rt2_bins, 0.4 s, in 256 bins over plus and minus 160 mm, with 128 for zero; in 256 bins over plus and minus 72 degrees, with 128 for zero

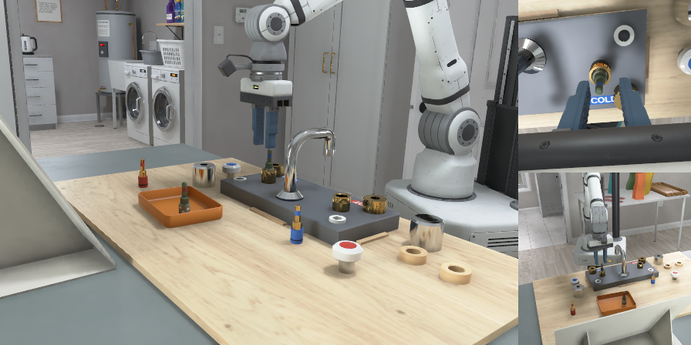R 545 112 928, -1 0 -100, 41 -91 0, 30. Camera 765 1055 1117, -21 -94 -26, -98 21 3

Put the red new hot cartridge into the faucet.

0 122 130 108 128 128 128 187
